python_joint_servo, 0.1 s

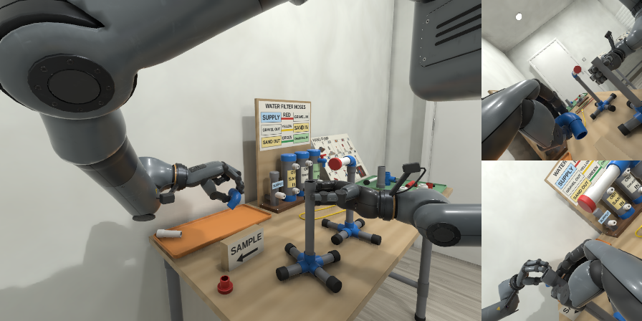R joints -7 17 -63 98 -3 10 94, 328 188 186, -17 99 0, 99 17 0, 14, tips 17 31 123, 25 61 124, 6 61 124, -14 61 121. L joints -19 68 -18 80 -16 69 48, 400 371 173, 35 -58 -74, -28 69 -67, 18, tips 16 -30 123, 25 -63 124, 6 -64 125, -13 -42 57. Torso joints 753. Camera -173 343 351, 99 1 -16, 1 -100 -4
right.servo_j([-0.116, 0.301, -1.099, 1.719, -0.046, 0.172, 1.648])
right.gripper.move(0.014)
right.move_thumb(0.017, 0.031, 0.123)
right.move_index(0.025, 0.061, 0.124)
right.move_middle(0.006, 0.061, 0.124)
right.move_ring(-0.014, 0.061, 0.121)
left.servo_j([-0.326, 1.178, -0.323, 1.402, -0.279, 1.206, 0.844])
left.gripper.move(0.018)
left.move_thumb(0.016, -0.030, 0.123)
left.move_index(0.025, -0.063, 0.124)
left.move_middle(0.006, -0.064, 0.125)
left.move_ring(-0.013, -0.042, 0.057)
torso.move(0.753)

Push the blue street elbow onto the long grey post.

right.servo_j([-0.117, 0.301, -1.099, 1.716, -0.044, 0.167, 1.650])
right.gripper.move(0.000)
right.move_thumb(0.025, 0.075, 0.099)
right.move_index(0.023, 0.034, 0.112)
right.move_middle(0.006, 0.048, 0.118)
right.move_ring(-0.013, 0.054, 0.118)
left.servo_j([-0.412, 1.074, -0.268, 1.505, -0.194, 1.302, 0.772])
left.gripper.move(0.003)
left.move_thumb(0.023, -0.073, 0.099)
left.move_index(0.023, -0.038, 0.113)
left.move_middle(0.006, -0.039, 0.112)
left.move_ring(-0.013, -0.041, 0.058)
